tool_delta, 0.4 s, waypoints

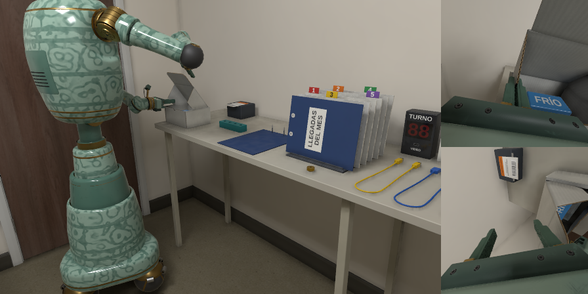R -131 146 1704, 24 66 71, -42 73 -54, 79. L -282 324 1806, 79 5 61, 61 2 -80, 3. Base. Camera 437, -1 32 95, 100 5 0

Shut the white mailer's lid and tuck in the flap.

R429487506477484530500 L500500500500500500503 B500500500
